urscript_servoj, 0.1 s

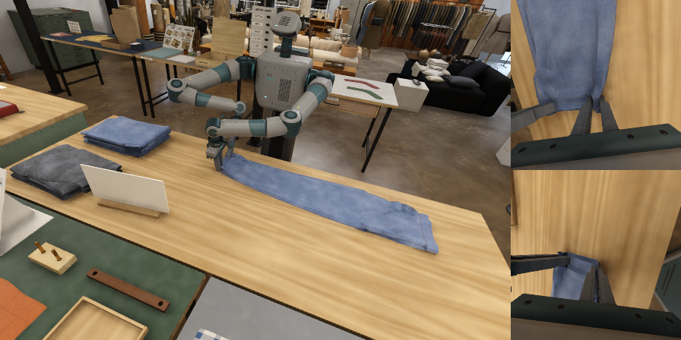R joints 80 35 -108 143 -142 93 21, 475 -138 844, 49 1 -87, -87 -1 -49, 5. L joints 79 -6 -89 63 -91 91 -21, 594 -137 836, -19 0 -98, 98 1 -19, 18. Torso joints 684. Base. Camera 1506 341 1617, -76 -24 -61, -35 93 8
servoj([1.4037, 0.6125, -1.8852, 2.4908, -2.4698, 1.6215, 0.3671]) # right
rq_move(245) # right
servoj([1.3743, -0.0967, -1.5530, 1.0977, -1.5907, 1.5797, -0.3705]) # left
rq_move(220) # left
set_torso([0.684])
set_base([0.000, 0.000, 0.0000])

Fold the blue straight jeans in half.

rq_move(246) # right
servoj([1.3686, -0.0967, -1.5524, 1.0931, -1.5870, 1.5787, -0.3756]) # left
rq_move(226) # left
set_base([0.000, 0.000, -0.0001])
